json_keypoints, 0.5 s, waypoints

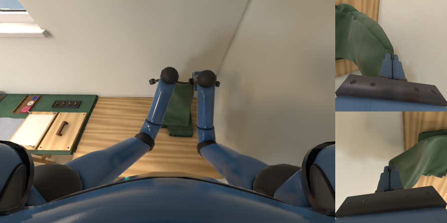R 628 -155 1252, 68 2 -73, -73 -2 -68, 6. L 645 -6 1254, 68 1 -73, 73 0 68, 6. Base. Head 0 57. Camera 101 0 1755, 54 0 -84, 0 -100 0
{"right": {"points": [546.4, -157.2, 1340.4, 637.5, -154.8, 1261.3, 618.3, -155.3, 1243.5]}, "left": {"points": [563.2, -6.7, 1341.9, 654.3, -5.8, 1262.8, 635.0, -5.9, 1244.9]}, "base": [0.0, 0.0, 0.000], "head": [0.002, 1.001]}

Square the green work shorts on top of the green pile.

{"right": {"points": [539.6, -148.0, 1347.0, 629.7, -145.6, 1267.0, 612.6, -146.1, 1251.1]}, "left": {"points": [554.5, 2.7, 1347.9, 644.7, 3.8, 1267.9, 627.4, 3.6, 1251.8]}, "base": [0.2, 0.0, 0.000]}
